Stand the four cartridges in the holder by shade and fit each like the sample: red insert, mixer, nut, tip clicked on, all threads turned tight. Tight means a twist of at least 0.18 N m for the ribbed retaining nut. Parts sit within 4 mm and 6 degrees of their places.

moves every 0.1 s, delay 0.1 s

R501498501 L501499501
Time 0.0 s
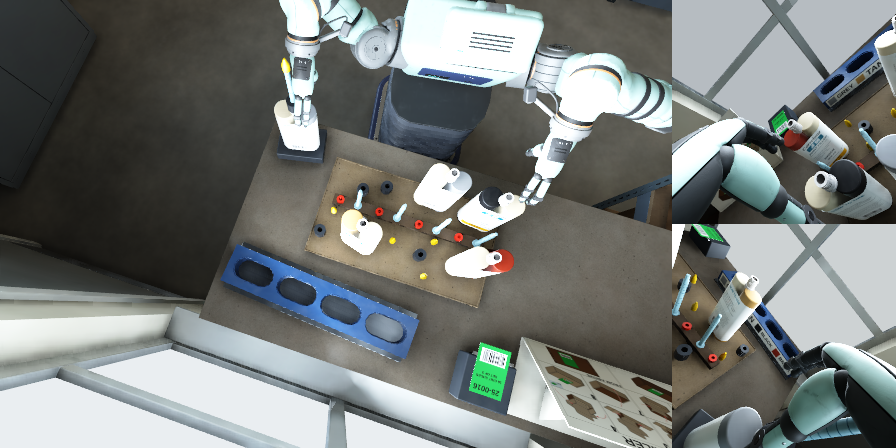C578 R488694358500600500482500402081t513490603i518589604m503590605e473682446 L599685315500600500518500598080t513510603i518411604m503410605e668677349

R507499500e499499494
R518499498e498498490
R529498495e498495484 L501498501
R537498493e500491479
R539496487e505487475
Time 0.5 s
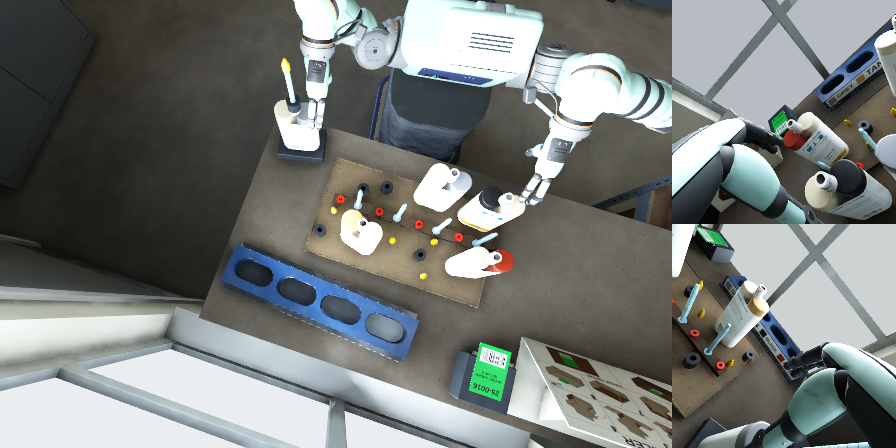C578 R497694356500600500482500402081t513490603i518589604m503590605e473681442 L599685315500600500517500598080t513510603i518411604m503410605e668677349

R538494480e512482471
R531493478e513483472
R523494481e511488476
R514496488e507493484
hold
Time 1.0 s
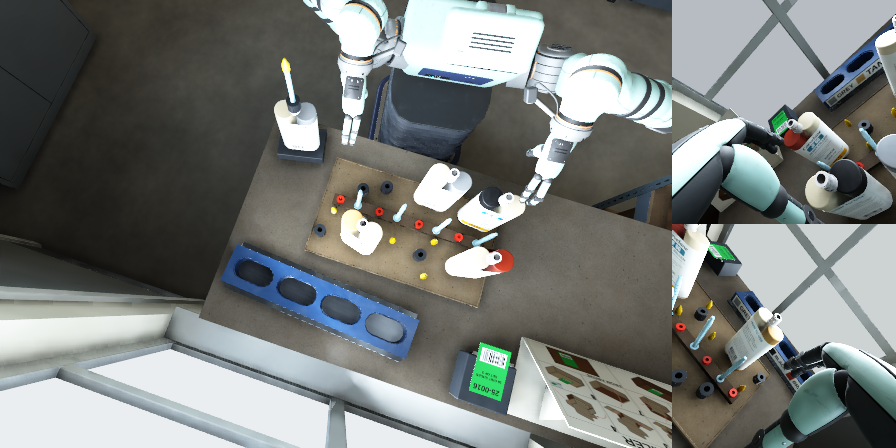C578 R514691346500600501482501402081t513490603i518589604m503590605e480672429 L599686315500600500518500598080t513510603i518411604m503410605e668677349

hold
hold
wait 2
R501498501
R501497502
R501497502
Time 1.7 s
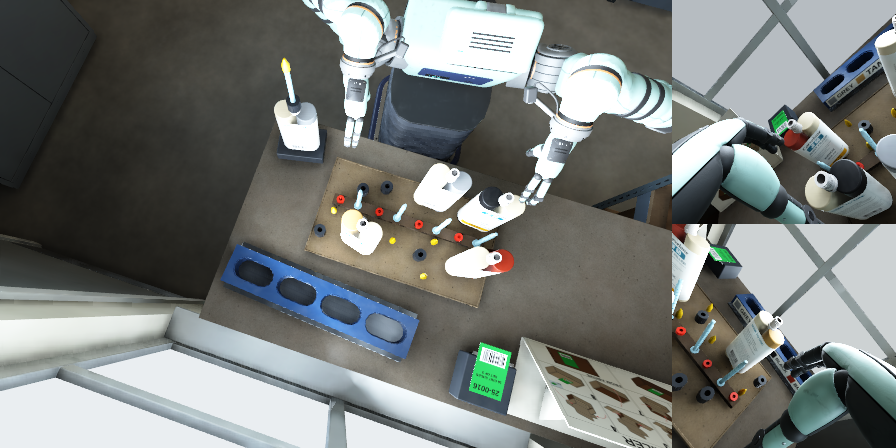C578 R514691346500600500482500402081t513490603i518589604m503590605e480672429 L599685315500600500518500598080t513510603i518411604m503410605e668677349

hold
hold
R501498501 L501498501
R501493503e503493502 L501493503e500495503
R501487504499500500500e507484506 L501486504499500500500e502485508
R501481505e509474509 L501480505e502478510
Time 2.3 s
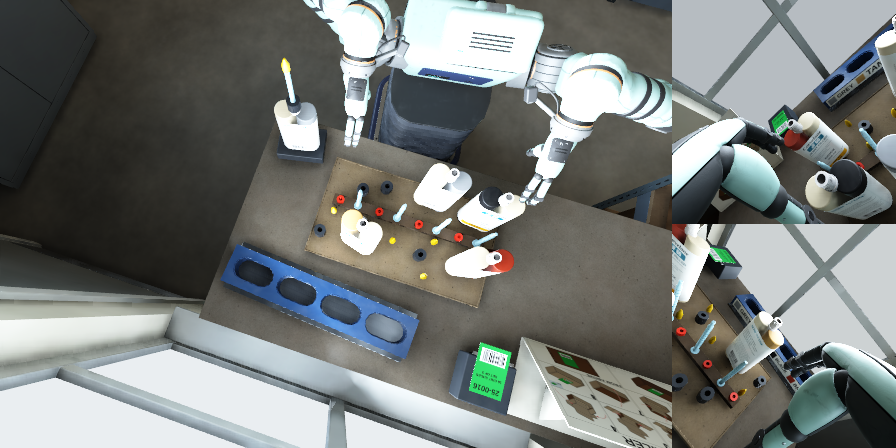C578 R515689346500600500482500402081t513490603i518589604m503590605e481669431 L599684315500600500517500598080t513510603i518411604m503410605e668673351

R501477505e510468509 L502477505e502474510
R501473503499500500500e511465507 L501474503499500501500e501472511
R501472501e511466506 L501472501e499472510
R500476500e509468504 L500476500500500500500e498475508
R500479500e507470503 L500479500e499477506
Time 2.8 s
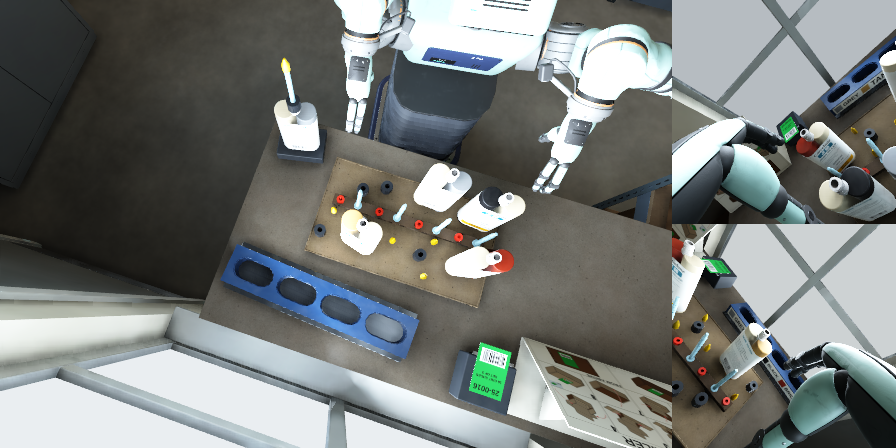C578 R515675348500600499482499402081t513490603i518589604m503590605e487651436 L599670317500600498518502598080t513510603i518411604m503410605e669657358

R500479501e505471503 L501479500e500477506
R500478502e504472502 L501479501e500476507
R500478501e503473500 L500478502e499477506
R501479501e503474499 L500478501e498478505
R501479500e502475499 L500479500e498478505
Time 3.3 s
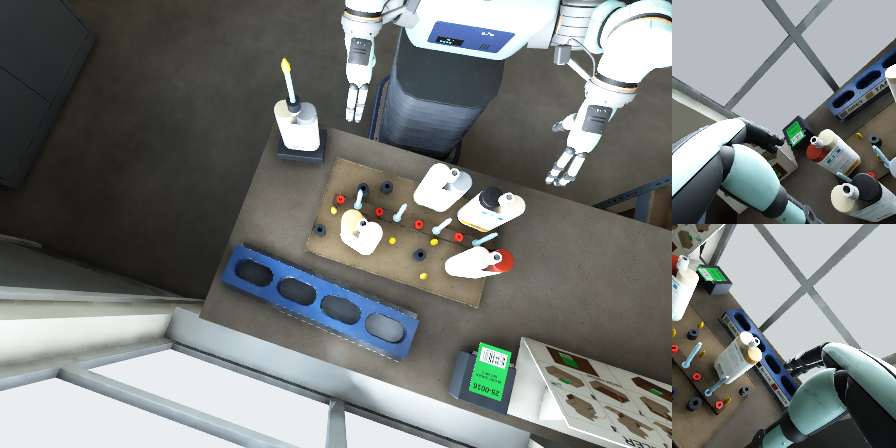C578 R515664348500600499482499402081t513490603i518589604m503590605e489635438 L599658317500600499518501598080t513510603i518411604m503410605e668644362

R500479500e502476498 L501480500e498478505
R500480500e502477498 L501480500e498479505
R500481500e501478498 L500481500e498480504
R500480501e501478497 L500481500e497480504
R500480501500500500500e501478497 L500480500500500500500e498480504
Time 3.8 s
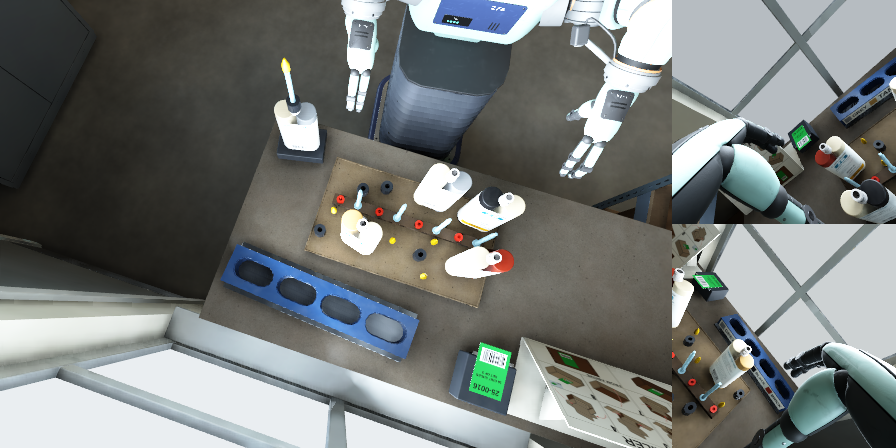C578 R515654347500600499482499402081t513490603i518589604m503590605e490625438 L599649316500600499518501598080t513510603i518411604m503410605e668634365

R500481500e501479497 L501481500e497480504
R500482499500500500500e501480496 L500482499e497481503
R501484499e500481496 L500484499e498483502
R501488499500500500500e500482497 L501489499501500500500e499485501
R500494500e500489497 L500495500e499492500
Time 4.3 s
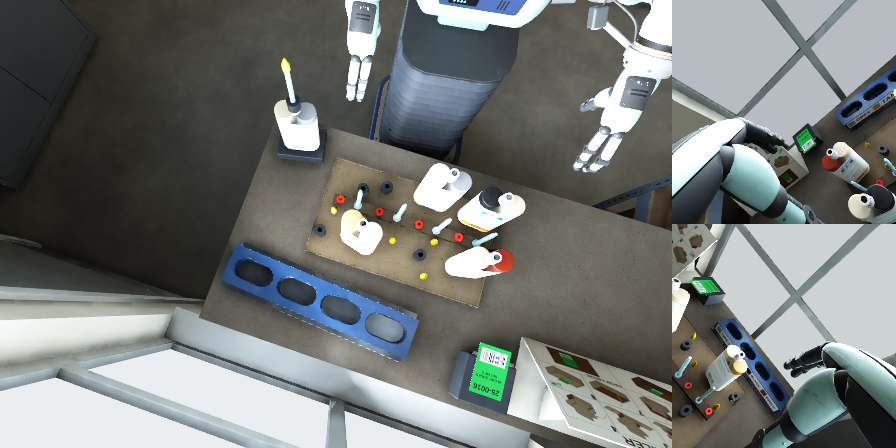C578 R515644346500600499482499402081t513490603i518589604m503590605e490612438 L599639315500600499518501598080t513510603i518411604m503410605e667621367

R500498500e500498497 L500498500
R500499500500500500500e500502497
hold
hold
hold
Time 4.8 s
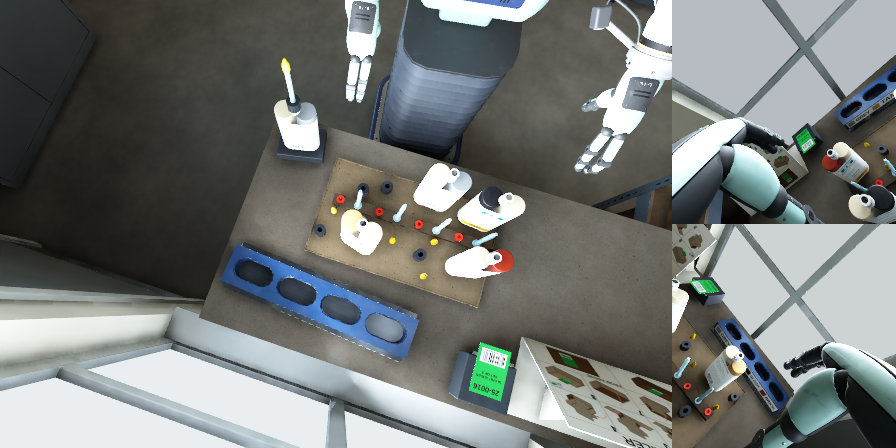C578 R514644346500600500482500402081t513490603i518589604m503590605e489611437 L599639314500600500518500598080t513510603i518411604m503410605e667621367

B499504497
L501498502 B497516489
B494532479
B491543471
B490548468
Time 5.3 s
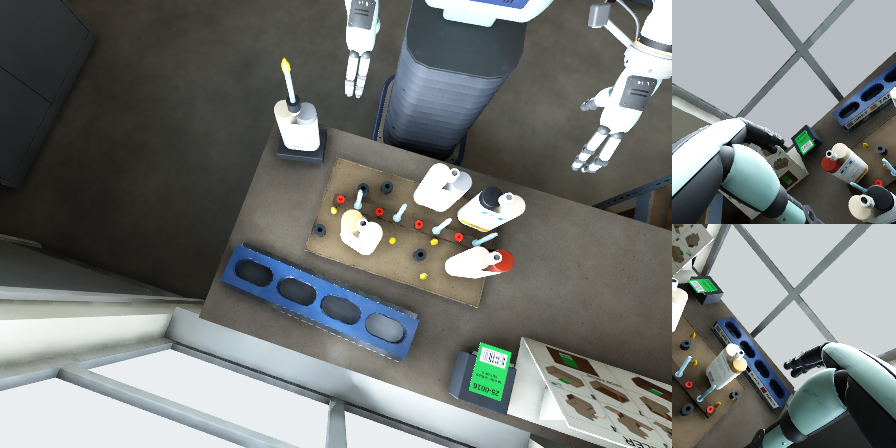C578 R517645350501600500478500402081t513490603i518589604m503590605e502611443 L600639315501600500522500598080t513510603i518411604m503410605e675621363

B491545470
L498498501 B493535477
B496519488
hold
hold
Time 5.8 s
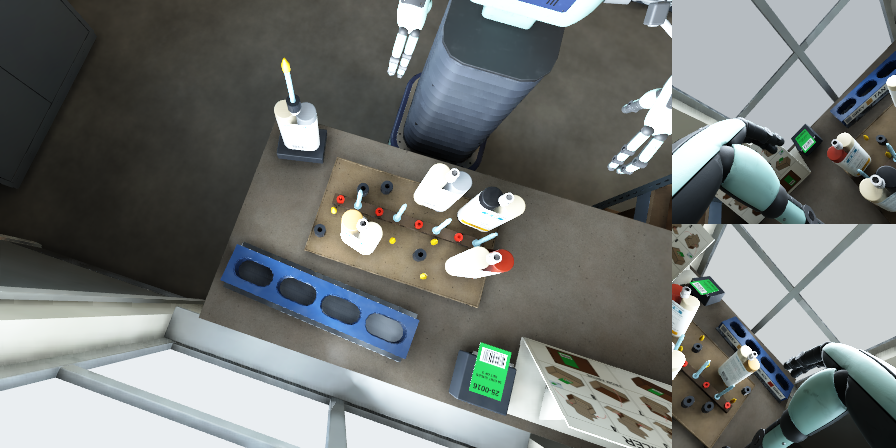C578 R532643356499600500470500405081t513490603i518589604m503590605e516612450 L612639314500600500530500595080t513510603i518411604m503410605e682621358

hold
hold
hold
hold
hold
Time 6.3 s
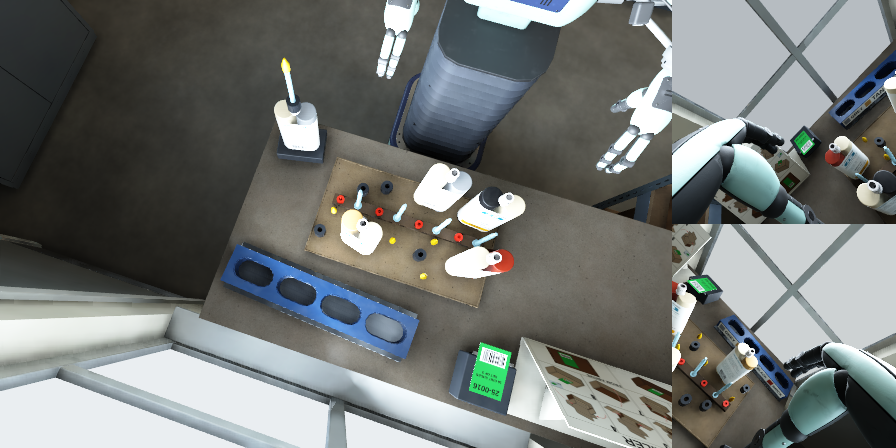C578 R530644356500600500470500405081t513490603i518589604m503590605e516611450 L610638315500600500530500595080t513510603i518411604m503410605e683621358

hold
hold
hold
R501497502
R497494504499501499500
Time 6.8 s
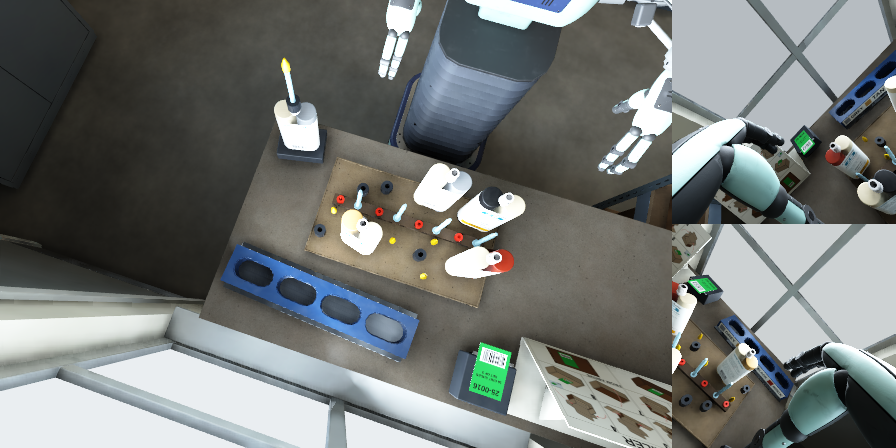C578 R529644356500600500470500405081t513490603i518589604m503590605e516611450 L609638314500600500530500595080t513510603i518411604m503410605e683621358

R489490509497503498500
R480486514494505497500e492505517
R473483518493506495500e489507523
R468482522492507493500e484513525
R465485525491507491500e481519528
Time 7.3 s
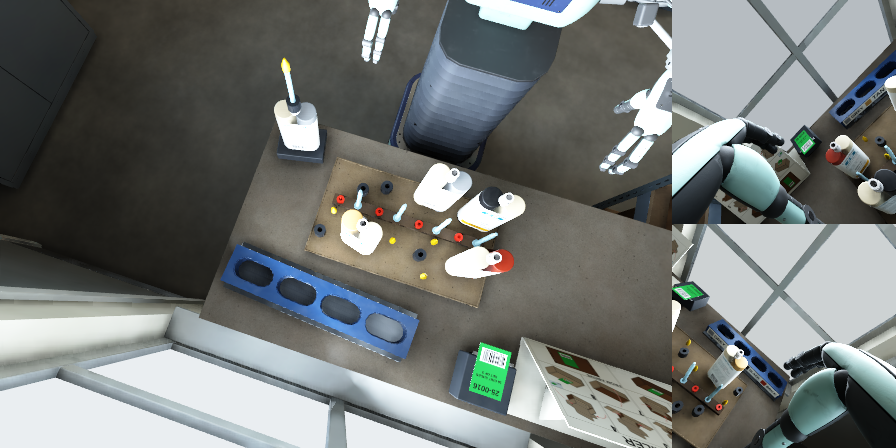C578 R519637362507599490462494408081t513490603i518589604m503590605e510616460 L609638314500600500530500595080t513510603i518411604m503410605e683620358

R465490525490506488500e478525527
R468495522490505486500e474531523
R474502517491503484500e472537516
R482509509492499483500e472541506
R492515499494495484500e473542494
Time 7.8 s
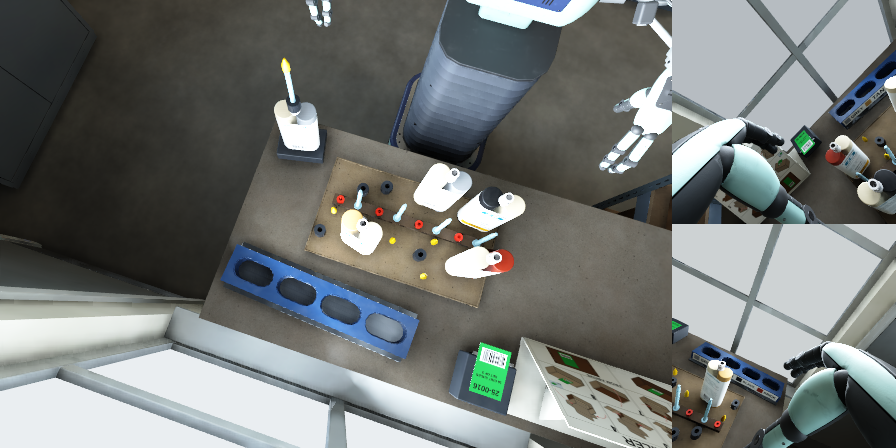C578 R503635372531591471452489413081t513490603i518589604m503590605e495635471 L609638315500600500530500595080t513510603i518411604m503410605e683621358

R503518489496492485500e475540482
R516519480498490488500e478536471
R528517474500488492500e482531460
R540513470502486496500e488522451
R548510469503484500500e495512447
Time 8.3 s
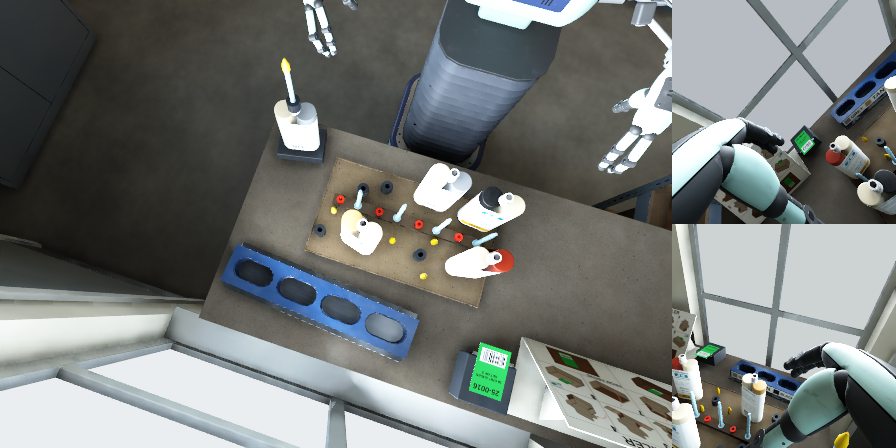C578 R510645362556579476467495406081t513490603i518589604m503590605e484653453 L609638314500600500530500595080t513510603i518411604m503410605e683621358

R554505470503484503500e501504447
R557502475502485505500e507496448
R557500481502487508500e511491454
R552499487501489509500e513488461
R545498491500490509500e514486468
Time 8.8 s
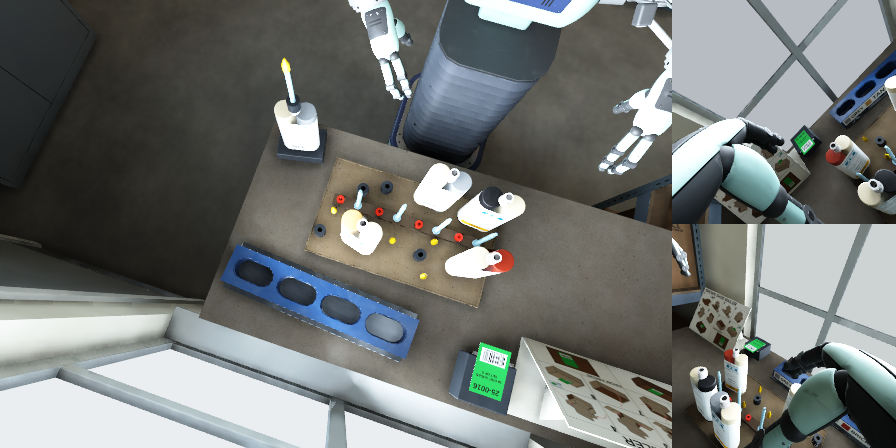C578 R539649348552586497495500400081t513490603i518589604m503590605e489650427 L609638314500600500530500595080t513510603i518411604m503410605e683621358

R537498494500492508500e514487473
R528498497500494507500e511490481
R517498499500497504500e508492488
R508498500500499502500
hold
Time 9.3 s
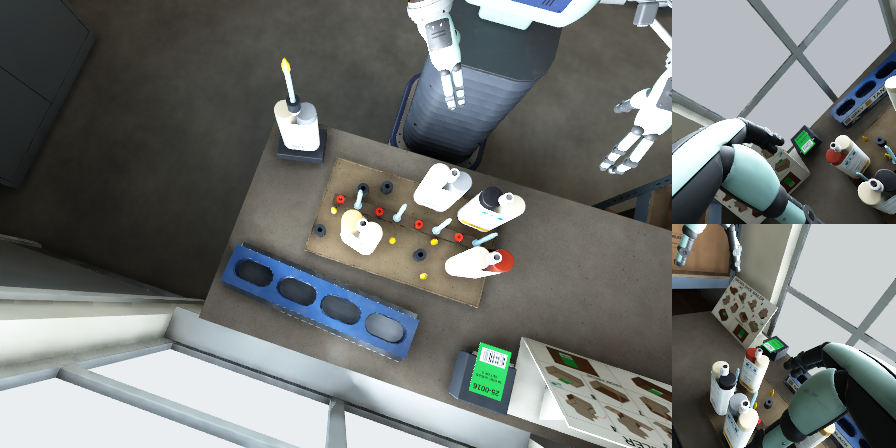C578 R554649346541591503506500400081t513490603i518589604m503590605e494644419 L609638314500600500530500595080t513510603i518411604m503410605e683620358

hold
hold
hold
R502507498500501500500t500505501i500495501m500494500 L500509500500500501500t500495501i500505501m500506500
R503517494500503500500t500510501i500490501m500489500 L499521498t500490501i500511501m500511500
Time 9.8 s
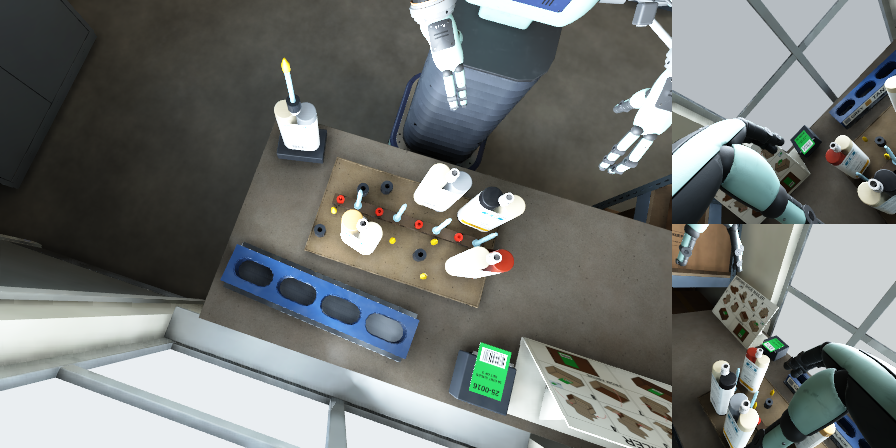C578 R554649346540591503506500400081t513490603i518589604m503589605e494645419 L609639314500600500530500595080t513510603i518411604m503411605e684621358

R504527489500505500500t500514503i500491502m500494500 L497532496501501502500t500486503i500509502m500506500
R504534486500507500500t500502500i500499500m500499500 L496541495502502504500t500498500i500501500m500501500
R505539485499510500500t500501500i500499500m500499500 L496546495502502505500t500499500i500501500m500501500
R506541484499512500500t501519500i500487501m500492500 L496548495502502505500t501481500i500513501m500508500
R507542484500512500500t500499499i500500499m500498500 L495549495502502506500t500501499i500500499m500502500
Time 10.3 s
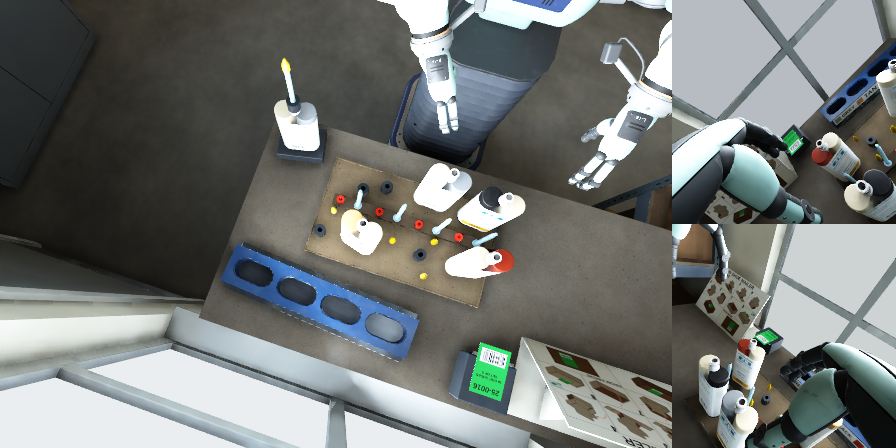C578 R556667338540591497492500400068t513500605i518579606m503581605e493652415 L607660312494600502532500595067t513500605i518421606m504419605e689632352

R507542485500512500500t500505500i500497500m500497500 L495549496502502506500t500495500i500502500m500503500
R507542485499512500500t499491499i500505499m500501500 L495549496502502506500t499509499i500495499m500498500
R507542485499512500500t500495499m500501500 L495548496502502506500m500499500
R507540487500510500500 L495546497501501505500t500505499
R508536489500508500500 L495543498501501504500
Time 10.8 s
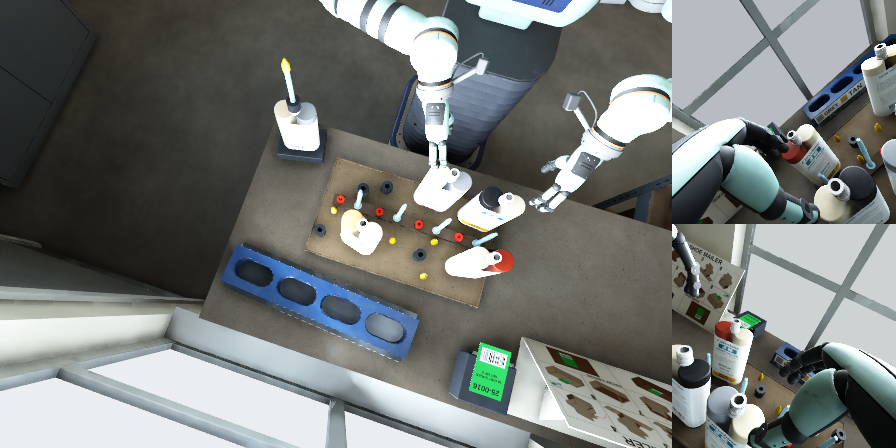C578 R560692329539591488471500404064t513502605i518578606m503578605e496662407 L603688309484598506536500593064t512499605i518422606m504422605e692648346

R507527493499506500500 L495533500
R506519496 L496523501
R504509499500501500500 L498511502500500501500
hold
R501498502
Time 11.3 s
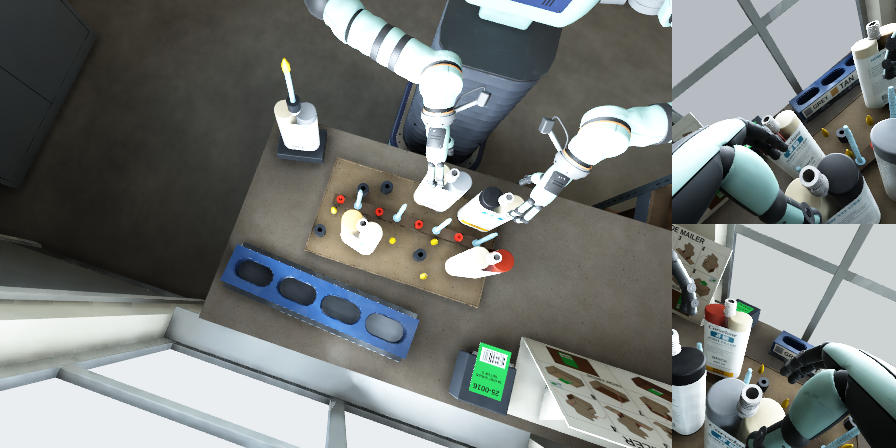C578 R563703325538591485464500407066t513500604i518578606m503579605e499667404 L601702308481598507536500593065t513500604i518422606m504421605e691654345

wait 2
L500499501
hold
L501498502
L501497502
hold
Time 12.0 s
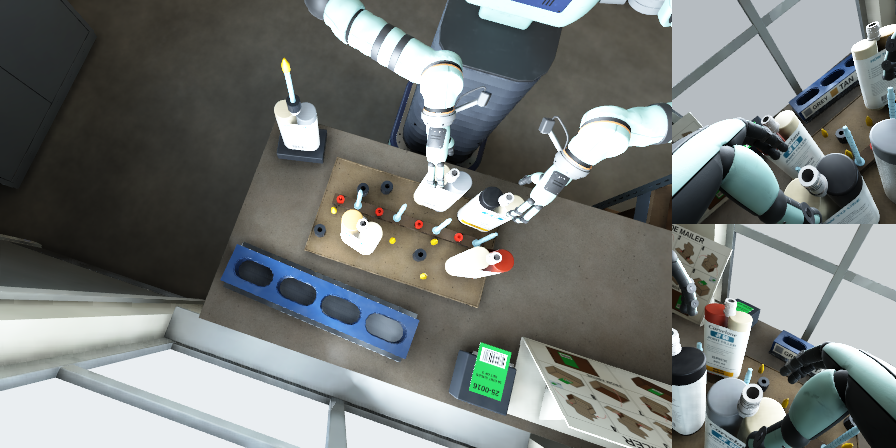C578 R563703325538591485464500407066t513500604i518578606m503579605e499667404 L601702308481598507536500593065t513500604i518422606m504421605e691654345

hold
hold
R503508499 L498509502
R507517497 L496520502
R508520497500499501500 L496523502
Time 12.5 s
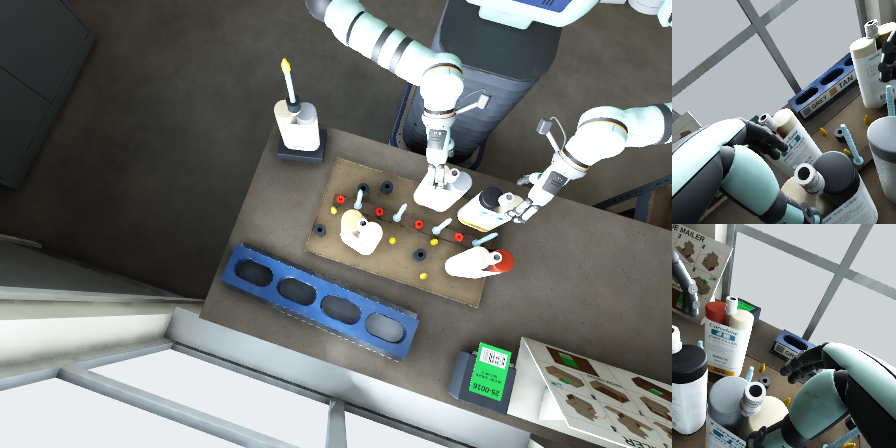C578 R564706325538591485464500407066t513500604i518578606m503579605e499668403 L600705309481598507536500593065t513500604i518422606m504421605e691655344

R508520497 L496521502
R508519498 L496520503
R508516499 L497517503
R506512499 L498513503
R505509500 L498509502
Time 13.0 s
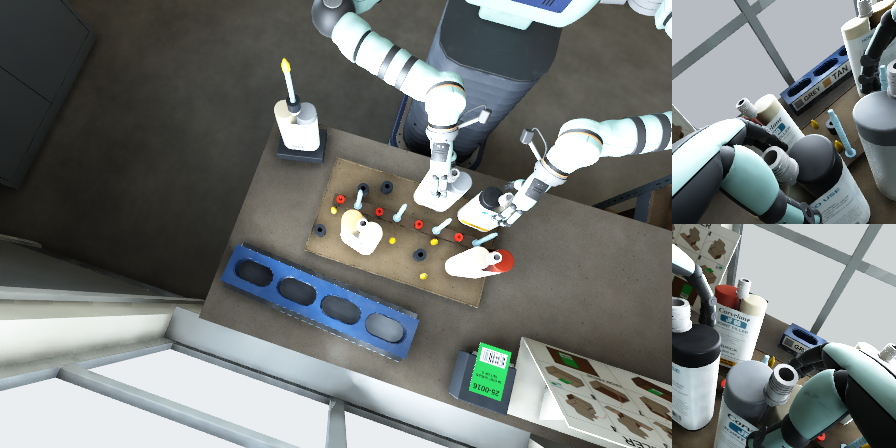C578 R568717323538592486465500406066t513500604i518578606m503579605e502676399 L598717309481598507536500593065t513500604i518422606m504421605e688663342

L499505502
R501500501
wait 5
L501498501
hold
L500498501
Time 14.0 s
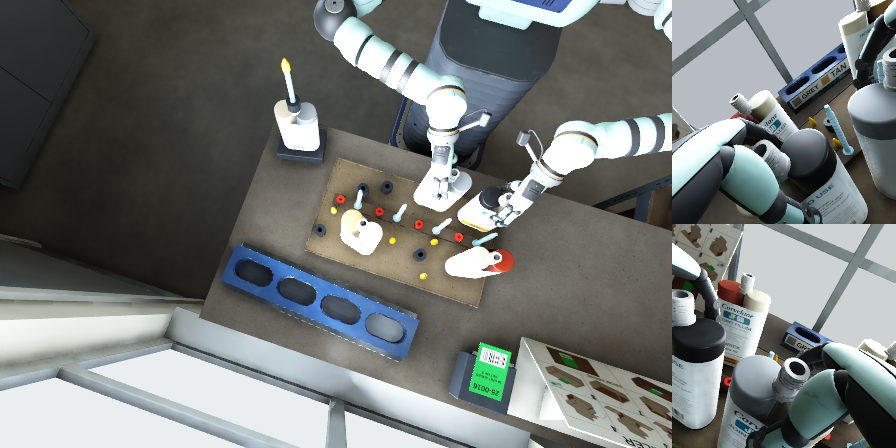C578 R569719323538592486465500407066t513500604i518578606m503579605e503677399 L598719309480598507536500593065t513500604i518422606m504421605e688664342

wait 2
Rt500506500i500496500m500495500 Lt500495500i500504500m500505500
R499498501500501500500
Rt500506500i500496500m500495500 Lt500495500i500504500m500505500
Rt500505500i500496500m500495500 Lt500495500i500504500m500505500
Rt500505500i500496500m500495500 Lt500495500i500504500m500505500
Rt500499500i500496500m500495500 Lt500495500i500504500m500505500
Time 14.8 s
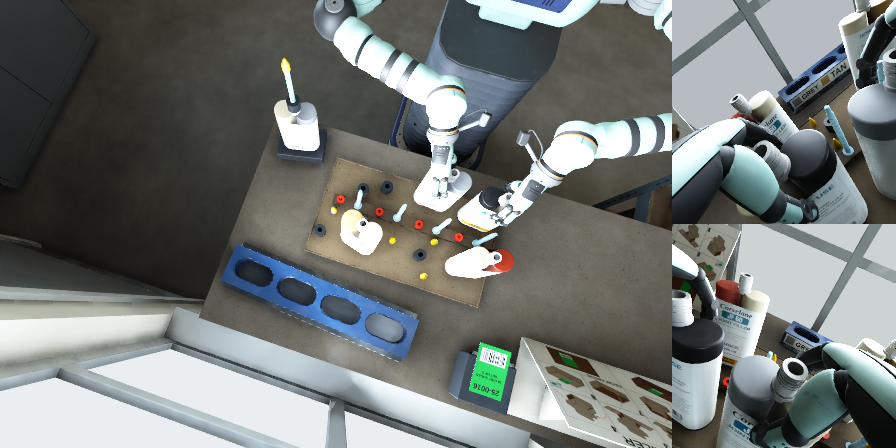C578 R569719323538592485464500407053t513507604i518573606m504572605e503677399 L598719309480598507536500593053t513494604i518428606m504428605e688664342

Rt500499500i500496500m500495500 Lt500501500i500504500m500505500
R500499501i500495500m500495500 Lt500501500i500505500m500505500
Ri500495500m500500499 Lm500500499
Ri500495500m500501500 Li500505500m500499500
Rt500510500m500497500 Lt501483499i500509499m500505499
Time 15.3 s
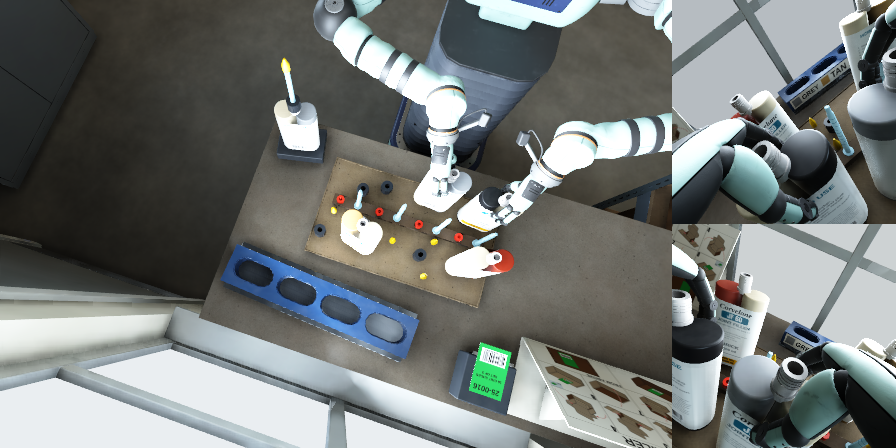C578 R569719323538592485464500407049t513506604i518567606m504568605e503677399 L598719309480598507536500593049t513494604i518433606m504432605e688664342

R501497502t501527496i500486497m500490498 L501497502t502467494i499519496m500512498
R501492502t503541489i499475493m500485496 L501492501t504456486i499527492m500516496
R501486501t504542486i499472491m500484495 L500487501
R500480501t505544485i499471491m500482495 L500483502t504457485i500529491m500517495e499487501
R499477502499501500500m501482495 L502480504e498487501
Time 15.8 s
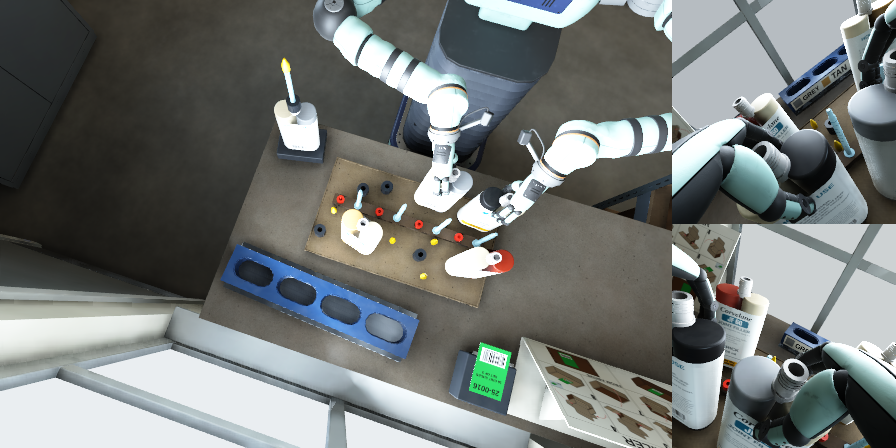C578 R569716322538592486464500407044t512509605i517566605m503567605e503676399 L598716309481598508536500593044t513490605i517434606m503433605e688662342

R495468500499504500500 L507473506500498500500
R490460496500507500500 L513470508500495500500
R485455492500511500500 L521469512500492500500
R480453489500514500500 L528468516500489499500
R477451487499516500500 L534467518500487499500
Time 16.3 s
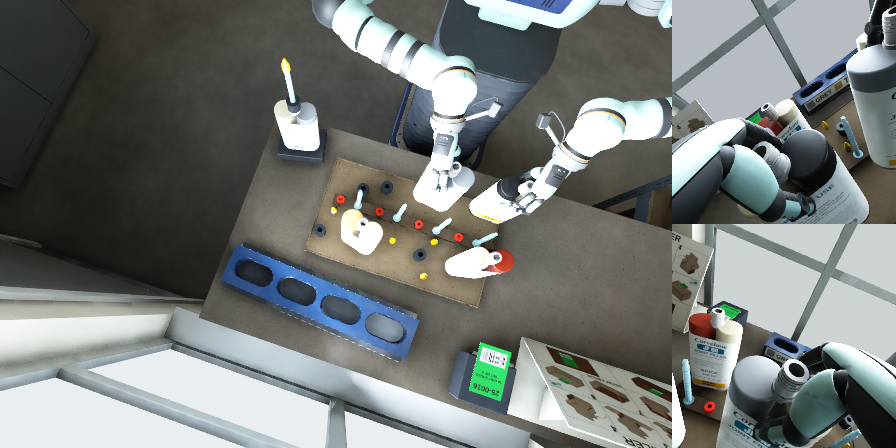C578 R563698319536591480452500413044t512509605i516566605m503566606e503666398 L605704313480598506528500596044t513490605i519434606m503433605e693654345

R477451486499516500500 L536469519500487500500
R477454487500515500500 L535472519500488500500
R479458488500512500500 L532476518500490499500
R482466490499509500500 L526481515500493499500
R486475494499506500500 L518485511500496500500
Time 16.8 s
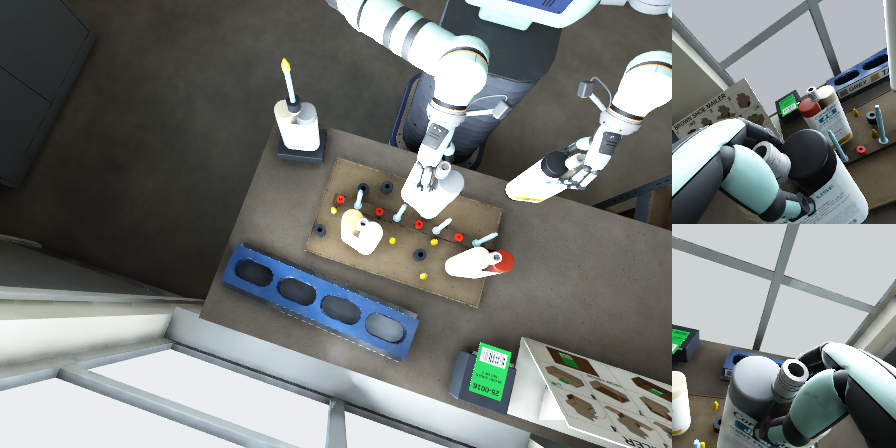C578 R550674310529591471430501429044t512509605i516566605m503566606e508650397 L624690323479598501506501600044t513490605i519434606m503433605e709642357

R493485498 L509490506
R498493501
hold
hold
hold
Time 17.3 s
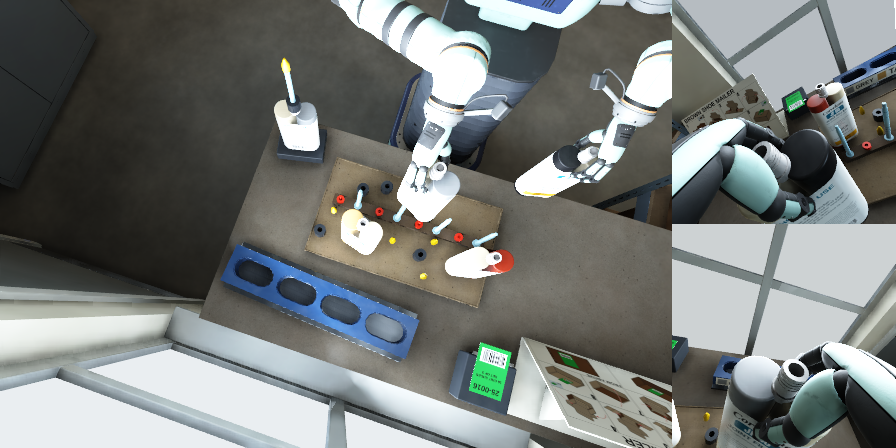C578 R548671308529591471428500431044t512509605i516566605m503566606e509649397 L626688324479598501504500600044t513490605i519434606m503433605e711641358

L501496503
R500496504
R500496504
hold
hold
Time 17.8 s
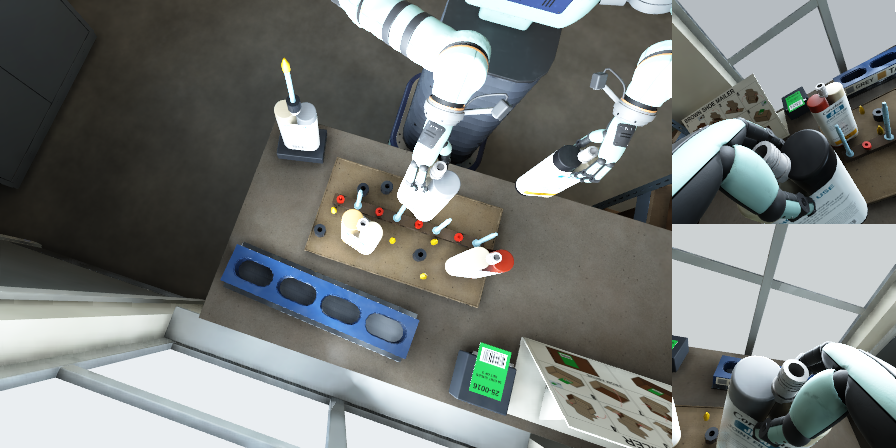C578 R548671309529591470428500431044t512509605i516566605m503566606e508649397 L626688324479598501504500600044t513490605i519434606m503433605e711641358

B502501500
R500495503 B511505500
R500496502 B524510500
B536516499
Rt506544484 L502501493501499500500 B545520499
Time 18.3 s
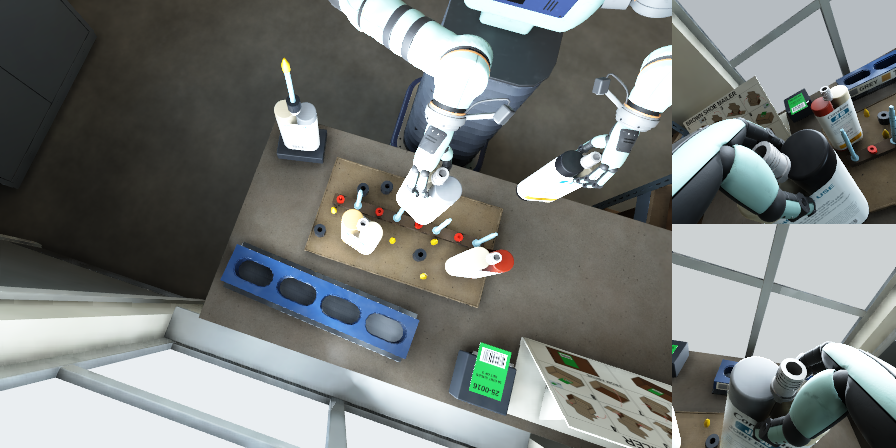C578 R549670301529591470428500431044t512509605i516566605m503566605e510649386 L626687315479598500504501600044t513490605i519434606m503433605e711642348

B552522500
L502497500500500500500 B554523500
B553523499
B548521499
L500493507t505457484m501518495 B540517500
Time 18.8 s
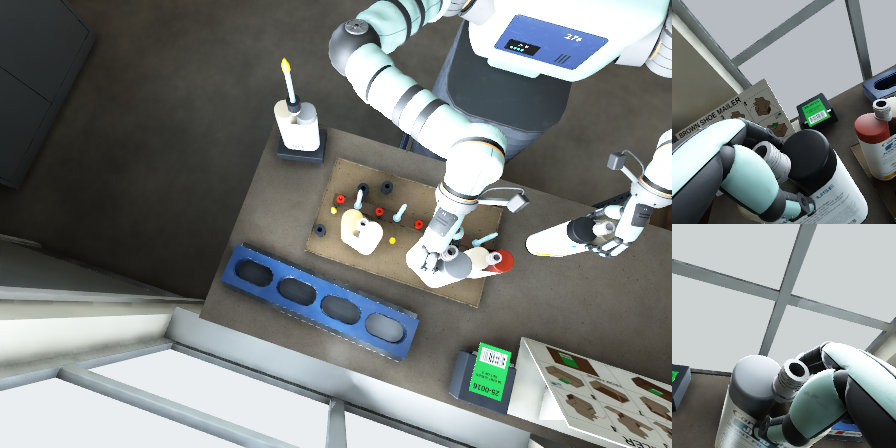C578 R552672267529591471428500431044t513509605i516566605m503566606e512649356 L630689282479598501504500600044t513490605i519434606m503433605e715641317

B530513500
B518508500
hold
hold
hold
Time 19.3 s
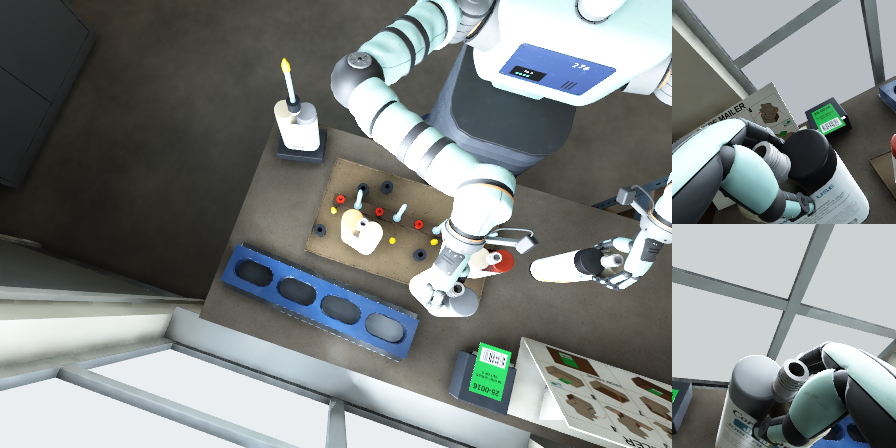C578 R553671259529591470428500431044t513509605i516566605m503566606e513649347 L631688273479598501504500600044t513490605i519434606m504433606e716641308

hold
hold
hold
hold
hold
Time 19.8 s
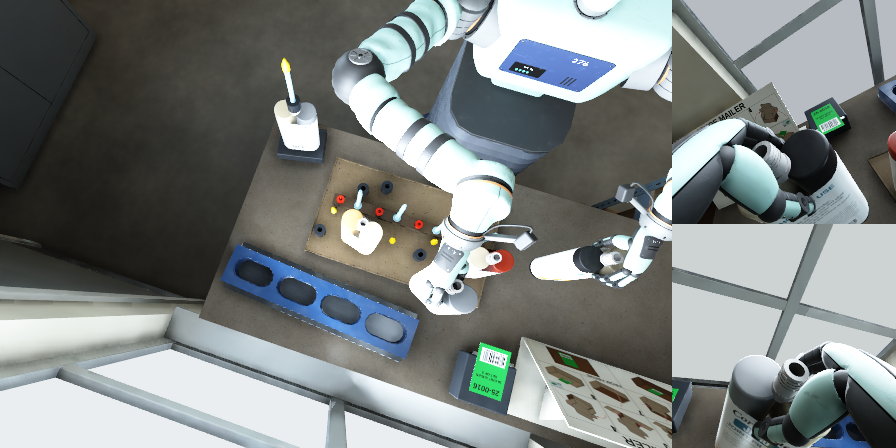C578 R553672258529591471428500431044t513509605i516566605m503566606e513649347 L631689273479598501504500600044t513490605i519434606m504433606e715641308

hold
R494503498500498500500
R487512488500495500500 Lt506457484i498530490
R480522479500490500500
R476527475500486500500
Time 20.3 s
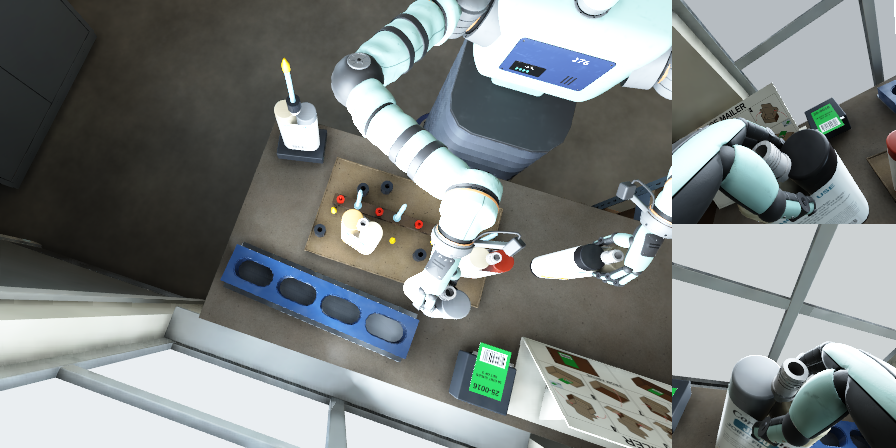C578 R548677253531591473434501425044t513509605i516566605m503566606e513655346 L631688274479598501504500600044t514490605i520434606m504433606e715641308

R475530476500484501500
R476530478500483501500
R479531480499484501500
R483531483499487501500
R489528489499491500500
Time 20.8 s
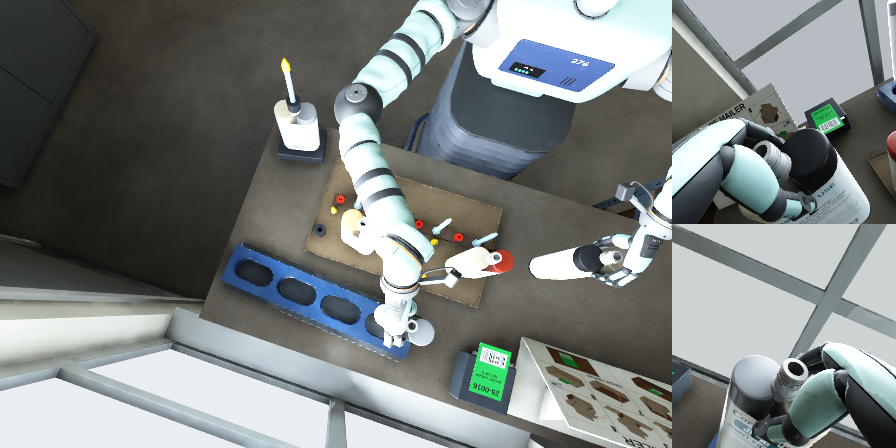C578 R536696240536592484458501409044t513509605i516566605m503566606e516669341 L631688274479598501504500600044t514490605i520434606m504434606e715641308

R494521495500494500500
R498510500
Rt503543484
R501495504499500500500
R500495503
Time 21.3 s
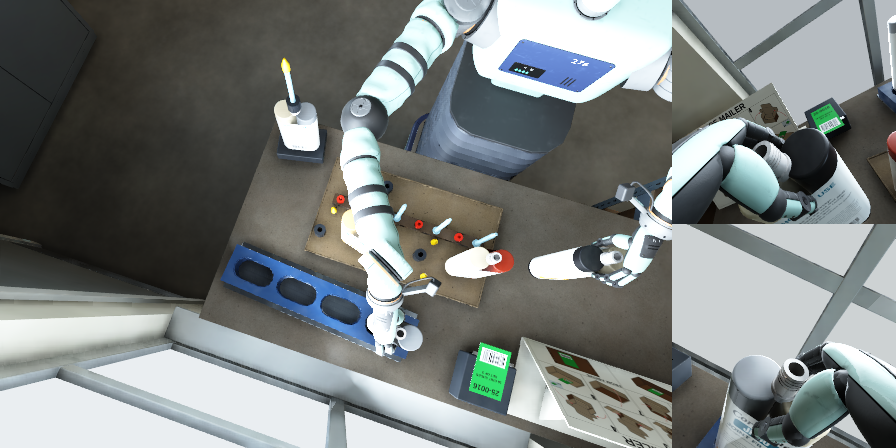C578 R535703238536592486463501407044t512509605i516566605m503566606e518673340 L631688273479598501504500600044t514490605i520434606m504434606e715641308

hold
hold
hold
hold
R501498502
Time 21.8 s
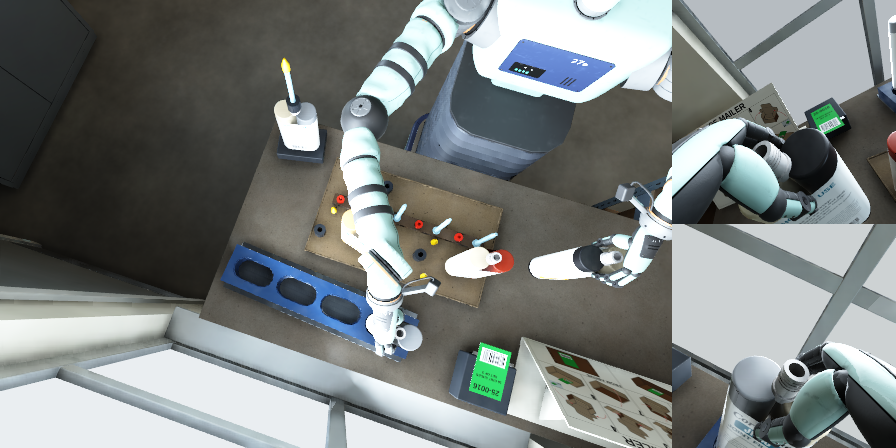C578 R535704238537592486463500407044t511509605i516566605m503566606e518673340 L631688273479598501504500600044t514490605i520434606m504434606e715641308

R502500501
R501501502
R501502503
R501503503
R500503503
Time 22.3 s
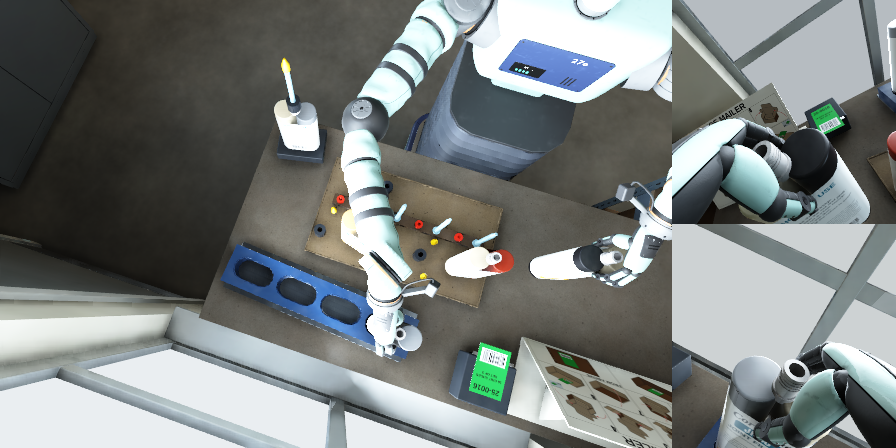C578 R535707237537592486463501407044t511509604i516566605m503566606e518675340 L631688273479598501504500600044t514490605i520434606m504434606e715641308

R500503503
R500503503
R500501503
Rt506543484m500482494
hold
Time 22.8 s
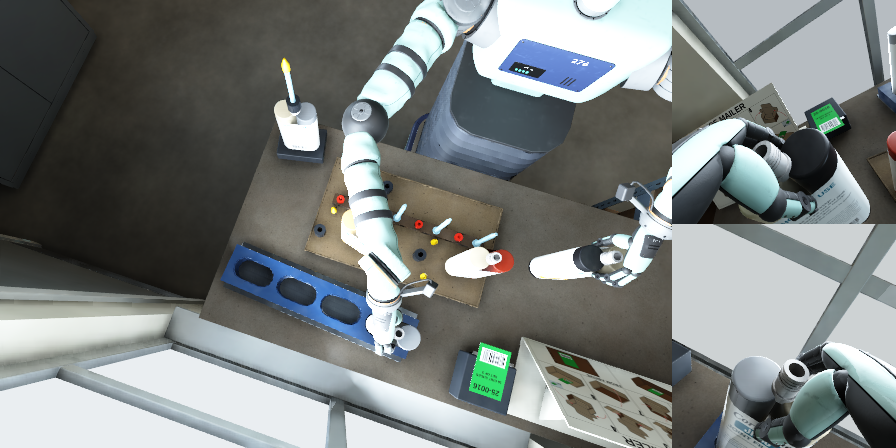C578 R535710237537592486463500407044t511509604i516566605m503566606e518676340 L631688273479598501504500600044t514490605i520434606m504434606e715641308

hold
hold
R500502503
R500508503
R501510503
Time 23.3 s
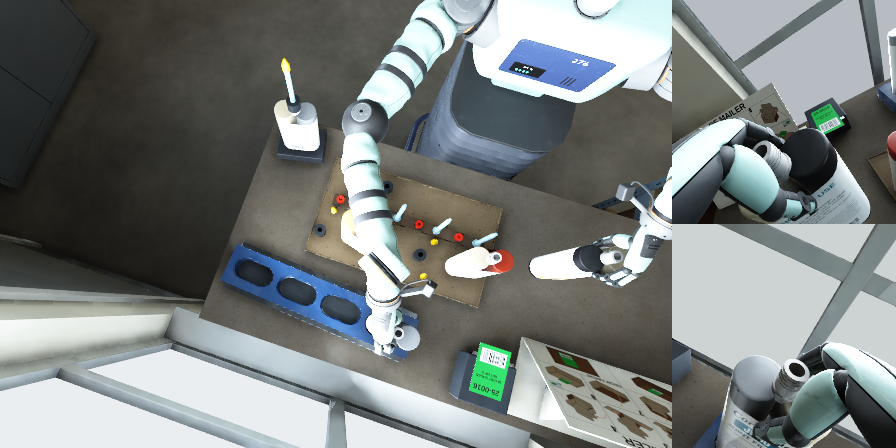C578 R535712237537592486463500407044t512509604i516566605m502566605e518677340 L631688274479598501504500600044t514490605i520434606m504434606e715641308

R500509503
R500507503
R501504503
hold
hold
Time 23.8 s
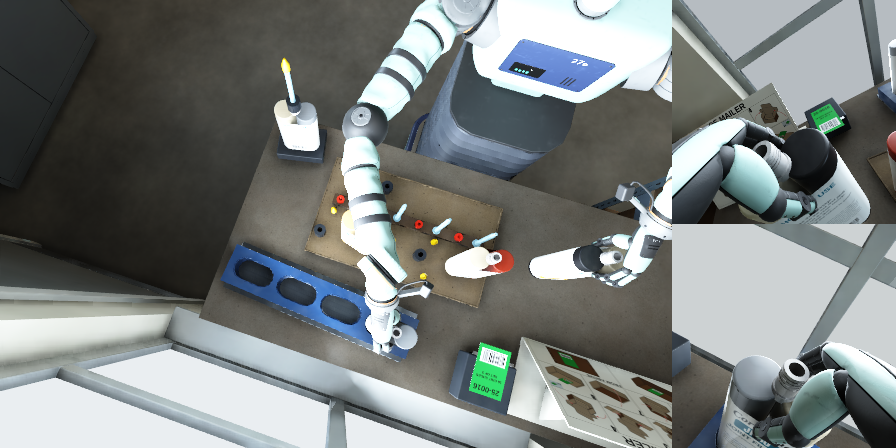C578 R535718237537592486463500407044t512509604i516566605m502566605e519680340 L631688273479598501504500600044t514490605i520434606m504434606e715641308

hold
R500498503t502524496i501485497m501491498
Rt499500500i500499500m500499500
Rt500499500i500501500m500501500
Rt500499500i499502500m500502500
R500498502t500499500i500502500m500502500
R500496502t500499500i500502500m500502500
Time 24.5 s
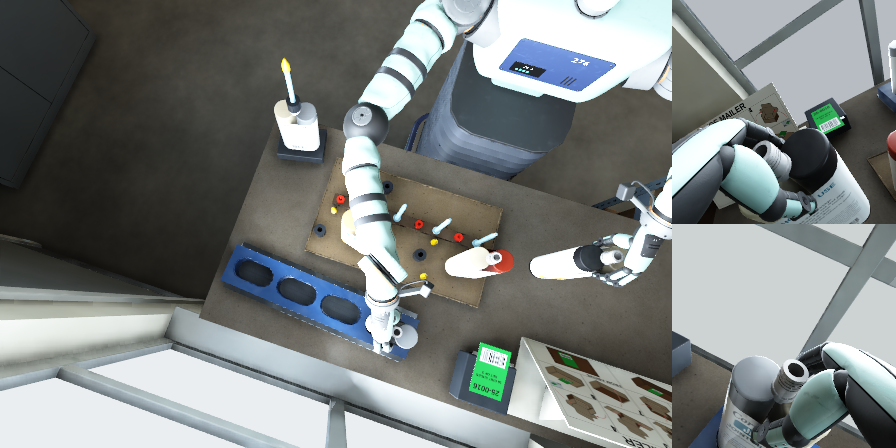C578 R535718237537592486463500407050t512506605i516568605m502568606e519681340 L631688274479598501504500600044t514490605i520434606m504434606e715641308

R496487504t500494499i500508500m500507500
R492475507t501491500i501512500m501512500
R492464510t501494500i501509500m501508500
R496457513500499501500t500498500i501503500e491477505 L500496502
R509458518501497503500t500501500
